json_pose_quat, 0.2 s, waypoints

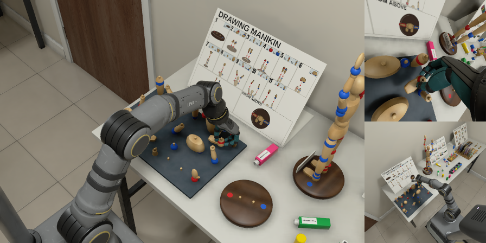R 549 -4 872, -16 23 -96, 55 -79 -28, 17, tips 13 25 105, 20 54 105, 5 55 105. Base. Camera -96 -493 1885, 46 47 -76, 71 -70 -1
{"arm": {"position": [0.549, -0.004, 0.872], "rotation": [0.135, -0.944, -0.297, 0.040], "gripper": 0.017, "thumb": [0.013, 0.025, 0.105], "index": [0.020, 0.054, 0.105], "middle": [0.005, 0.055, 0.105]}, "base": [0.000, 0.000, 0.000]}

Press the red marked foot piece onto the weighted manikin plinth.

{"arm": {"position": [0.537, -0.025, 0.905], "rotation": [0.126, -0.882, -0.449, 0.062], "gripper": 0.002, "thumb": [0.014, 0.034, 0.102], "index": [0.020, 0.051, 0.104], "middle": [0.005, 0.051, 0.104]}, "base": [0.001, 0.000, 0.001]}
